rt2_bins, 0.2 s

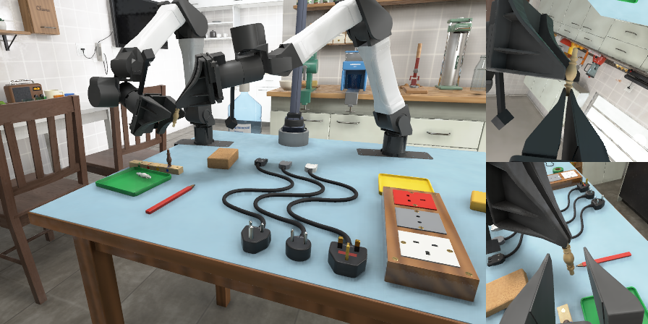R 376 -236 159, 38 84 -40, 93 -36 12, 40. L 378 -217 179, 53 -83 -17, 80 56 -23, 4. Camera 1005 95 275, -91 -25 -32, -26 97 -1

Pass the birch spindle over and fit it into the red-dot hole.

0 125 118 133 127 127 127 118 128 128 128 128 128 128 255
